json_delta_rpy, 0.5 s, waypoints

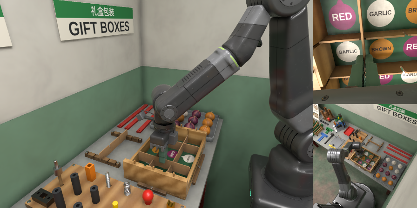R 473 140 61, 1 0 -100, -4 -100 0, 2. Base. Camera 291 637 499, 35 -85 -40, -92 -38 0

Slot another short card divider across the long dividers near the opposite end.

{"arm": {"position": {"x": -0.1, "y": 0.4, "z": -11.7}, "rotation": {"roll": 0.1, "pitch": -0.1, "yaw": 0.0}, "grip": 0.03}, "base": {"forward": 0.0, "left": 0.1, "turn_left": 0.0}}
